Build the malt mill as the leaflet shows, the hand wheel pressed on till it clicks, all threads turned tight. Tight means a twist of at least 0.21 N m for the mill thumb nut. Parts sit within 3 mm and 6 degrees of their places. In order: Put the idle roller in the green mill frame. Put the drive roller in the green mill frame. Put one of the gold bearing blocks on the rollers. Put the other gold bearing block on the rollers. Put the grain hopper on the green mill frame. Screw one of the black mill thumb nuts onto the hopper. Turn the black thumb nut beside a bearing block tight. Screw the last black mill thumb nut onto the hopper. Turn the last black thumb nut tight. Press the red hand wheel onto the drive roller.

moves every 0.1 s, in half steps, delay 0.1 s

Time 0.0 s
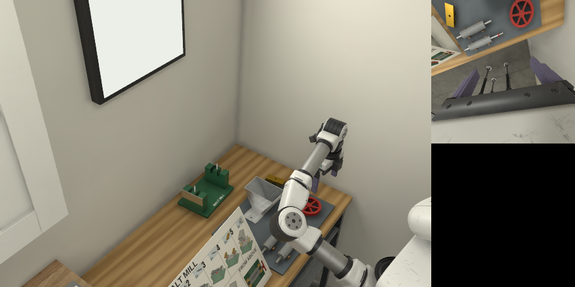C538 R596786557499600500570500571110e552759485

hold
R500496500
R500488500e500486500
R500474500e500472500
R500460500e500460500
R500450500e502456501
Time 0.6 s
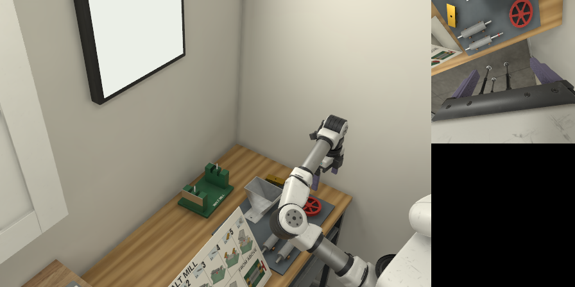C538 R595782557499600500570500571110e552756485

R500448500e502452501
R500450500e502452501
R500454500e500454500
R500454500e500454500
R500454500e500454500
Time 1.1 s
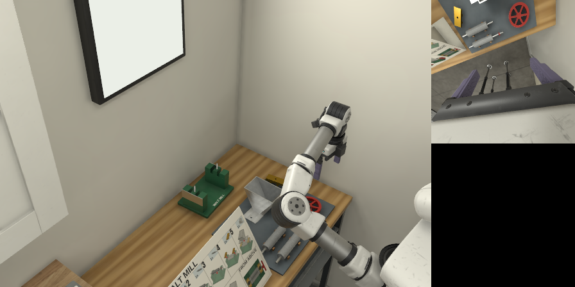C538 R595769557499600500570500571110e553744485

R500454500e500456500
R500458500e500458500
R500460500e500458500
R500458500e500458500
R500458500e500458500
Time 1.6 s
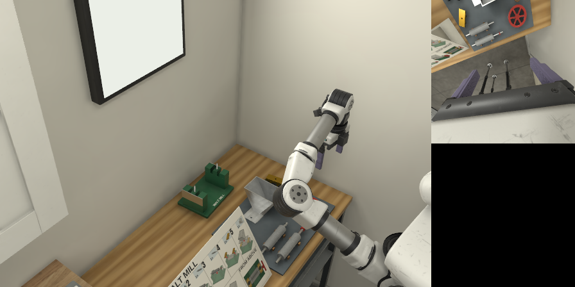C538 R595757557499600500570500571110e553733485

R500458500e500458500
R500460500e500458500
R500464500e498460499
R500476500e496468498
R500490500
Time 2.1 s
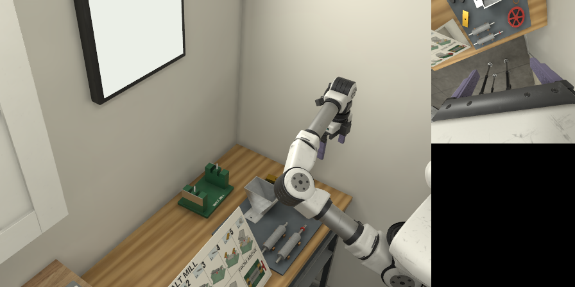C538 R596747557499600501570500571110e553722485

hold
hold
hold
hold
R494504490500496500500
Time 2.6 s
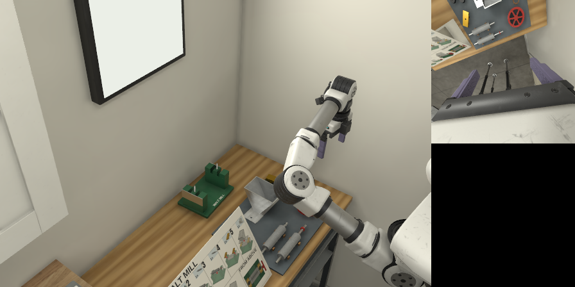C538 R596747557499600500570500571110e552720484

R488512480499490502500
R484518471501482503500
R480522465500474504500
R474528455500468504500
R469534447500466504500
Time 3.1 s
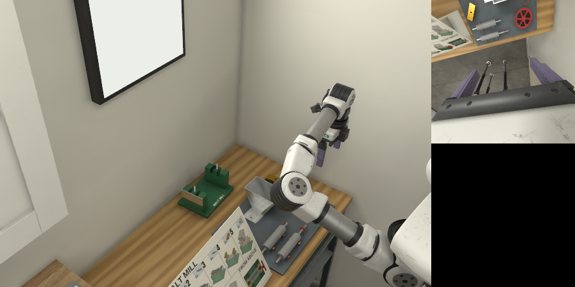C538 R592751551497600500559502581110e550720478

R466536441498464504500
R465538438497462505500
R466540436497462505500
R466540436497462505500
R464540436497462505500
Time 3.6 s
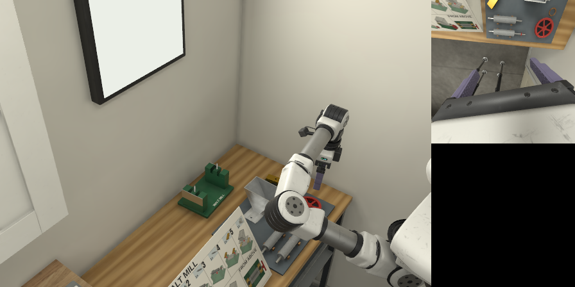C538 R583761535493600498529504596110e545721461

R463540433495462504500
R463542433495464504500
R465542434495464504500
R465542434496464503500
R465542434496462503500
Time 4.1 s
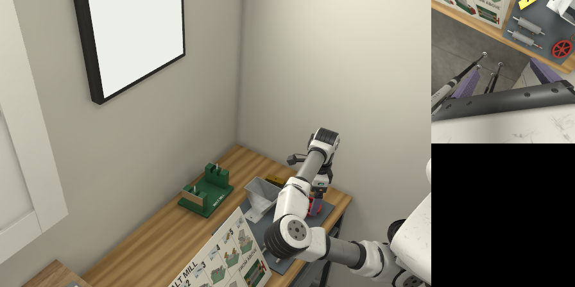C538 R574772518490599492496508600110e543724443

R463542433495462504500
R466540432495462504500e516502432
R466540432494462503500
R465542434495464502500
R465542434495464502500
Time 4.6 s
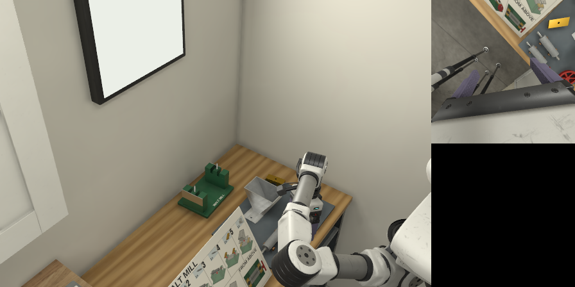C538 R565783500491598484462511592110e546726424

R467540435495462502500
R469540436495462502500
R468540437495464502500
R468538440493464501500
R472536442493464501500
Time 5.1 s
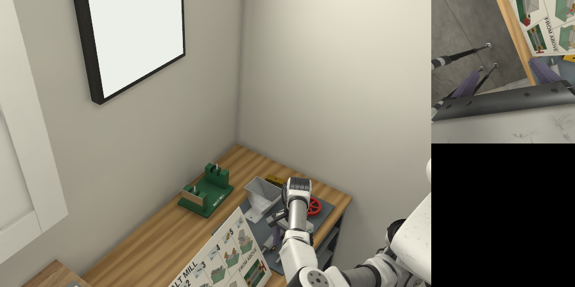C538 R556794483497598478434514574110e552730408

R476532451495468502500
R479526459496472500500
R483520468496478500500
R487516473497482501500
R492512482499488502500
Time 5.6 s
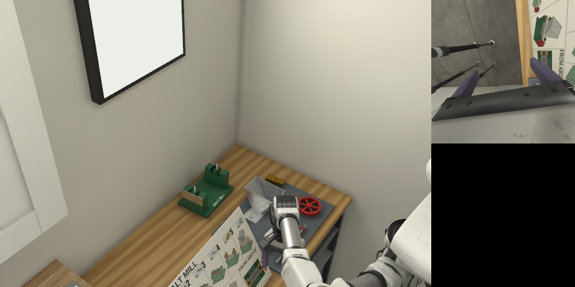C538 R551801472503596474418517554110e556732399

R493508487500494500500
hold
hold
hold
B502498499
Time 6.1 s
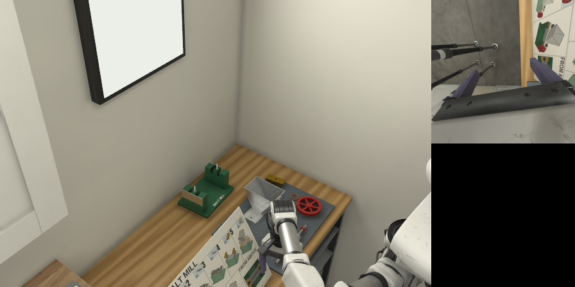C538 R550802470504596474415517550110e558733396

B508493498
B516486495
B525478493
B533471490
B540465489
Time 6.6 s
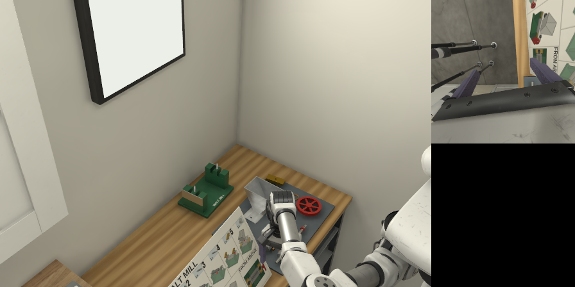C538 R550802481503597474416517552110e557733405

B544461487
B546459486
B547458486
B546459487
B544461487
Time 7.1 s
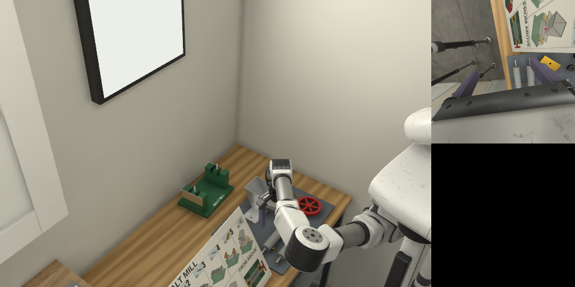C538 R552802518502596474419517556110e556733441

B540465488
R501500498 B534470490
B526477492
B518484494
B510492497
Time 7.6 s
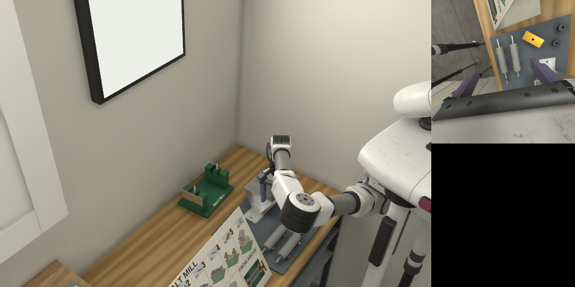C538 R555802547501596473421517559110e556733471

hold
hold
hold
hold
hold
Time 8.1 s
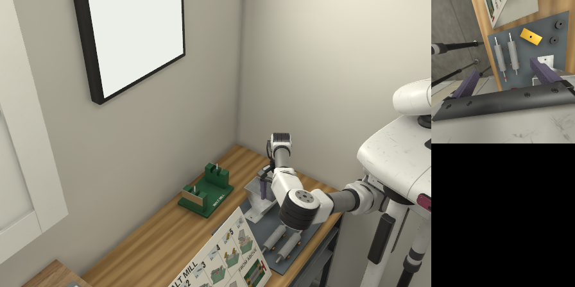C538 R556802548501596474421517559110e556733475

hold
hold
E503501
E521509
E552521
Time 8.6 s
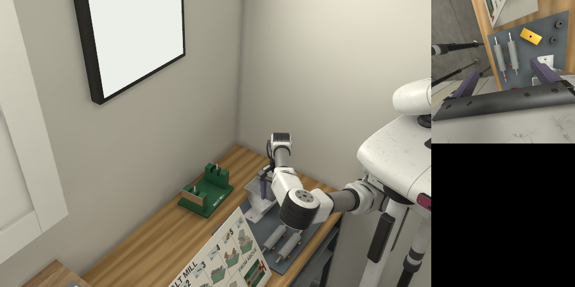C538 R556802549501596474421517559110e556733475

E585535
E608544
E613546
E597539
E565526
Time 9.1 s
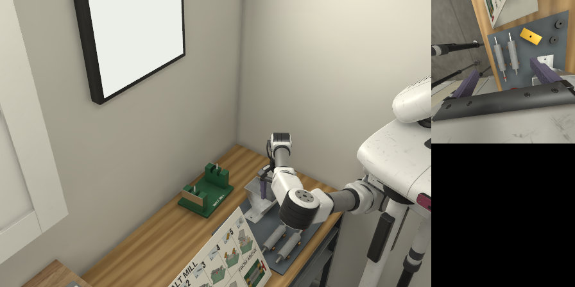C538 R556802549501596474421517559110e556733475

hold
hold
hold
hold
hold
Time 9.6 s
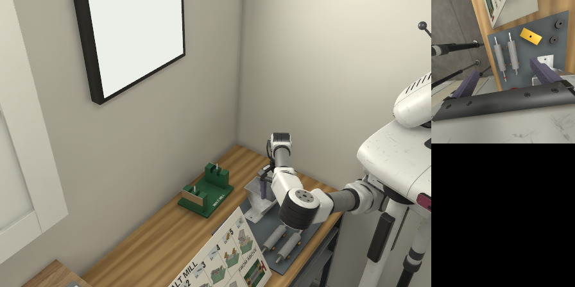C538 R556802549501596474421517559110e556733475

hold
R500514500500500500460
R500530500500500500460
R499548498500500500460
R499562498
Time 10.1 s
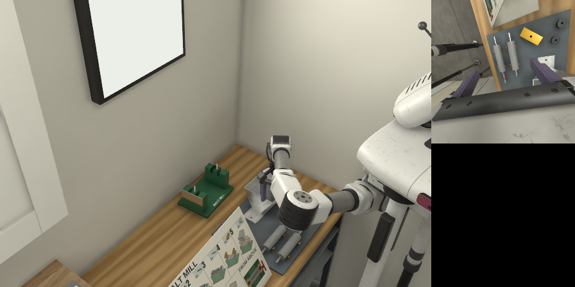C538 R556806548501596473421517559106e555734475

R502578499500500500460
R502588499500500500462
R500584500
R500574500500498500500
R500558500
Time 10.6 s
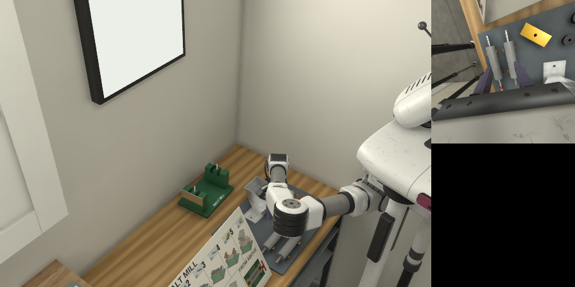C538 R555827548501596473421518559046e551744477

R503546501
R500530500
R500518500
R500508500
hold
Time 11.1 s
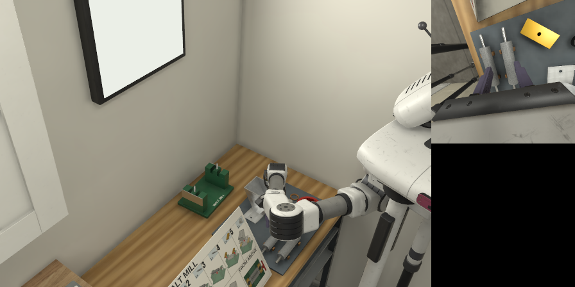C538 R555836548502596473421518558046e550750479

R500500500
hold
hold
R499514503
R500532504
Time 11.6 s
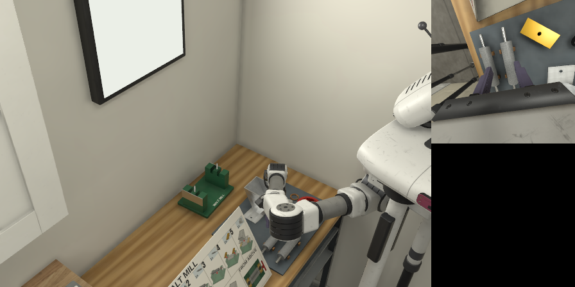C538 R555836548502596473420517558046e549750479

R503552508
R504562510500502500500e489544516
R501558506
R499548503
R500532500
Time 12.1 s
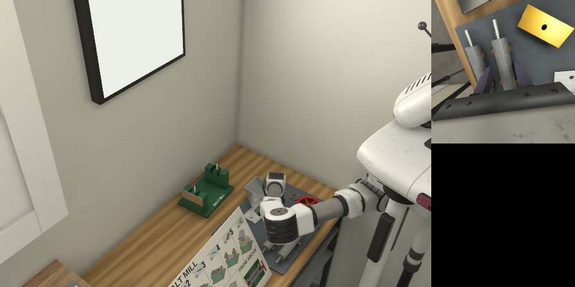C538 R556850550502596473421518559046e547758483

R500520500
R500508500
hold
R500500500
hold
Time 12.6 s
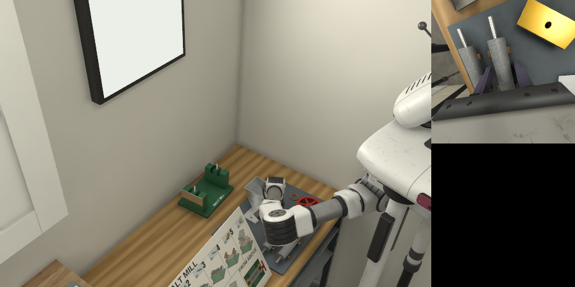C538 R556853550501596473421517559046e547761483

R500500500500500500460
R500500500500500500460
R500500500500500500460
hold
hold
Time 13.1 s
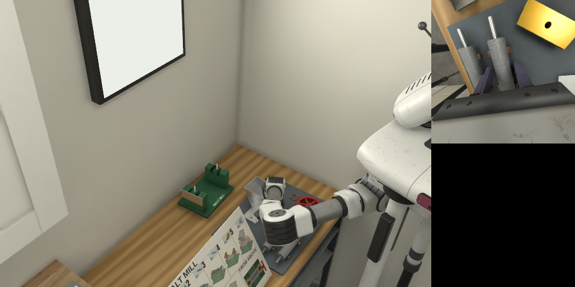C538 R556853550501596473421517559038e547761483

R500500500500500500468
R500498500
R500486500
R500468500
R494442501
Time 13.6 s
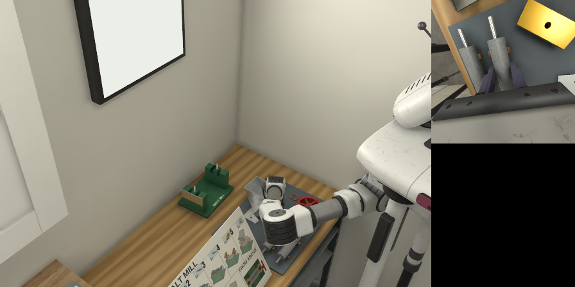C538 R556852550501596473421518559031e547761483

R487418506501500502500
R473404510502498503500e510454489
R458402516503498505500e509454492
R443410530503498505500e501458506
R436422544503498505500e492464526
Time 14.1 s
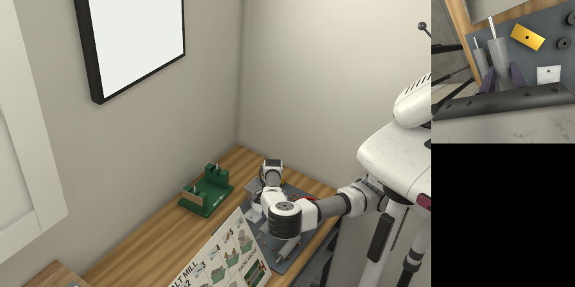C538 R549831552499597475420515558031e549750481

R431440559503498505500e484476543
R427458571503498505500e479482560
R425470580503498505500e475496570
R426478581503498505500e476502576
R426484581503498505500e478504579
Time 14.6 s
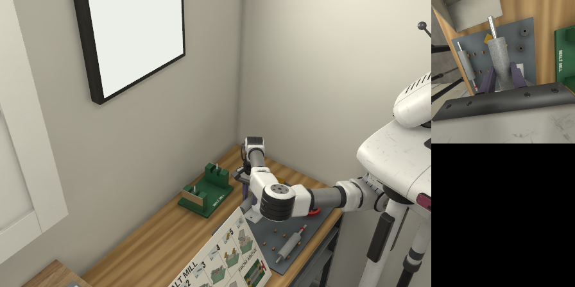C538 R531819569496597477418510557031e544745493

R424486582503498505500
R421490582503498505500
R421492582503498505500
R420496580503498505500
R419500578503498508500
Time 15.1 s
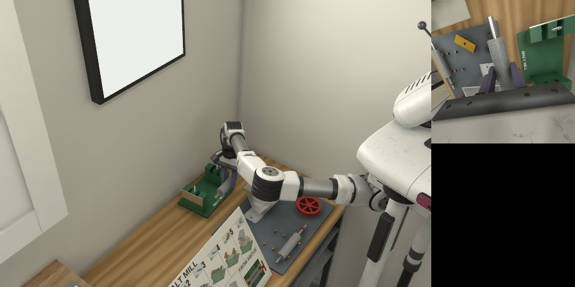C538 R511817590494598480417506555031e540747514

R420504576503498508500
R420508573
R430516565503500505500
R439524554
R457530536501500506500
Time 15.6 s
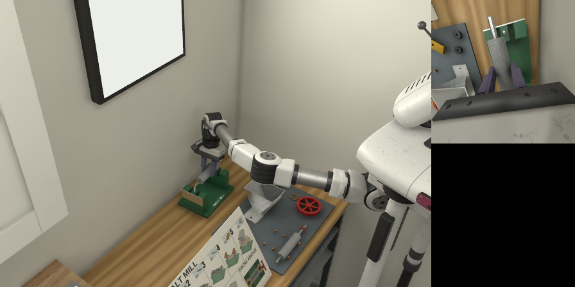C538 R491821609491598482416502554031e541753539

R471532522
R485526509
R494514501
R499504498
hold
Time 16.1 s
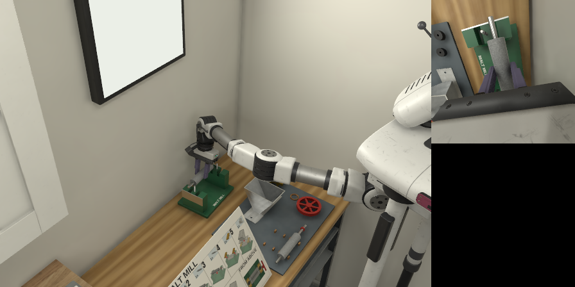C538 R486828613489598482416500554031e543759550

hold
hold
hold
hold
hold
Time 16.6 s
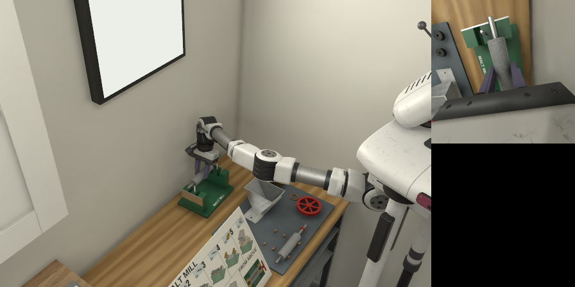C538 R486828613489598482416500554031e543759550

R502492499
hold
hold
hold
R503502501502498499500
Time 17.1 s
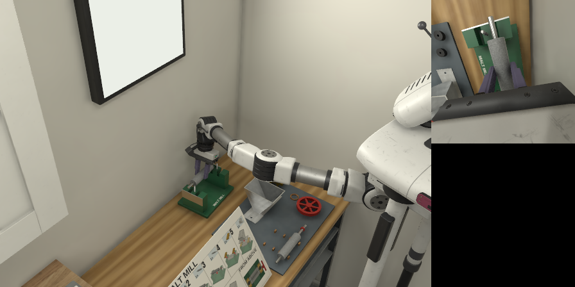C538 R486828613489598482416500554031e543759549

R506508501
R506514501
R503514501
R503518501
R502522499
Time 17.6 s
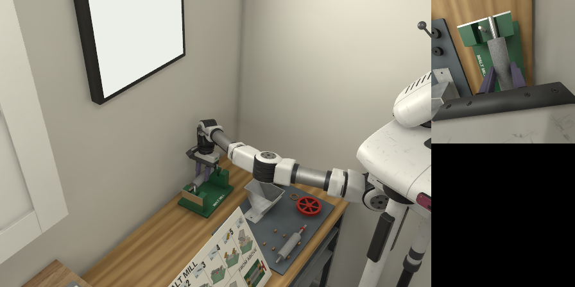C538 R487832613489598483416500554031e543761549

R502522499
R500518500
R503512501
R503504501
R502498499
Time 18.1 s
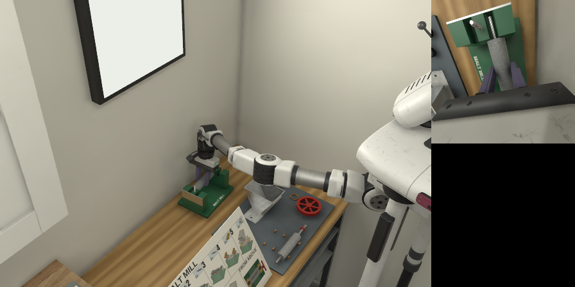C538 R487838613489598483416500554031e544764550

hold
hold
R501500497500500500515
hold
hold
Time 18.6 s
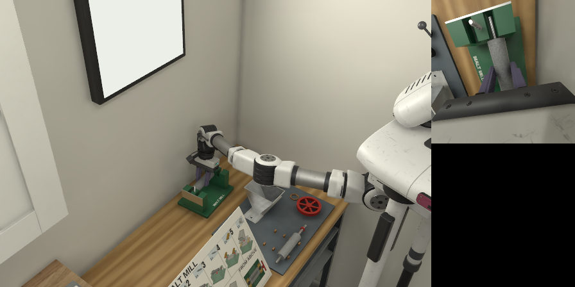C538 R487838613489598484416500554031e544764550

R500500500
hold
hold
R500492500
R500478500
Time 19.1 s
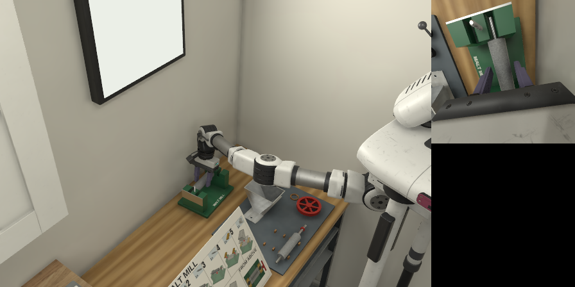C538 R487838613489598483416500554046e544764550

R505462497
R513454490
R528452473499500498500
R549456453497500495500
R567468437497502495500
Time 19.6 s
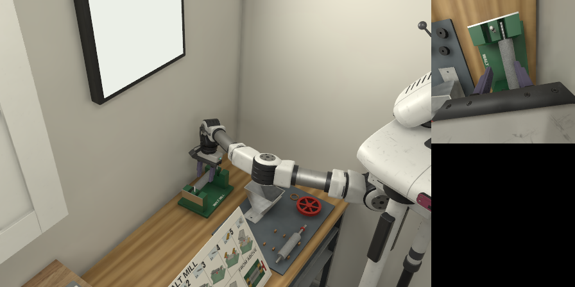C538 R491828609489598483416501554046e542759544

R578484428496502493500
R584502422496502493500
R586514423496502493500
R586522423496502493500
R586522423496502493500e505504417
